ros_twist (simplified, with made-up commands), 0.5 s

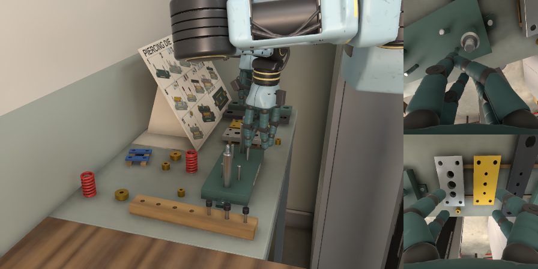R 343 -173 936, 0 0 -100, 1 -100 0, 69, tips 19 -43 131, 19 43 131, -19 43 131, -19 -43 131. L 283 12 899, 2 1 -100, -38 -92 -2, 0, tips 19 -18 125, 19 -26 140, -19 -10 139, -19 10 140. Base. Camera 166 850 1273, 28 -87 -40, -95 -30 -1

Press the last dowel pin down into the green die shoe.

right_twist: {linear: {x: 0.000, y: 0.000, z: 0.000}, angular: {x: 0.00, y: 0.00, z: 0.00}}
right_gripper: {position: 0.070}
right_thumb: {thumb_x: 0.000, thumb_y: 0.000, thumb_z: 0.000}
right_index: {index_x: 0.000, index_y: 0.000, index_z: 0.000}
right_middle: {middle_x: 0.000, middle_y: 0.000, middle_z: 0.000}
right_ring: {ring_x: 0.000, ring_y: 0.000, ring_z: 0.000}
left_twist: {linear: {x: 0.001, y: 0.001, z: 0.000}, angular: {x: 0.00, y: 0.00, z: 0.00}}
left_gripper: {position: 0.000}
left_thumb: {thumb_x: 0.000, thumb_y: 0.000, thumb_z: 0.000}
left_index: {index_x: 0.000, index_y: 0.002, index_z: 0.002}
left_middle: {middle_x: 0.000, middle_y: 0.000, middle_z: 0.000}
left_ring: {ring_x: 0.000, ring_y: 0.000, ring_z: 0.000}
cmd_vel: {linear: {x: 0.000, y: 0.000}, angular: {z: 0.000}}
